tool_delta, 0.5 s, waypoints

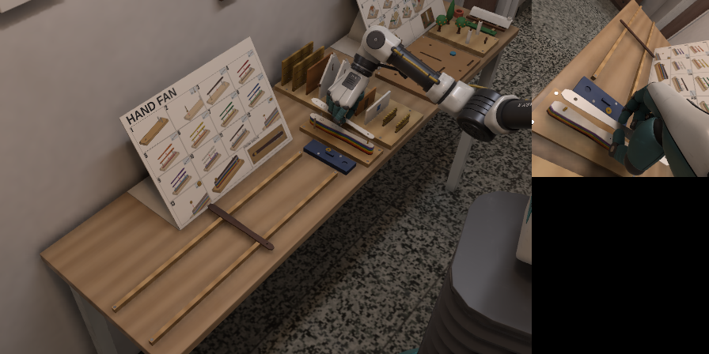R 203 1007 1186, -8 100 6, -66 -1 -75, 2, tips 18 34 106, 18 58 108, 6 43 70, -10 41 62, -22 40 56. Base. Camera 1866, 0 72 70, 100 0 0

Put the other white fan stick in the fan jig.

R502497522498500497499t500501500i501498500m500500500r500499500l500500500
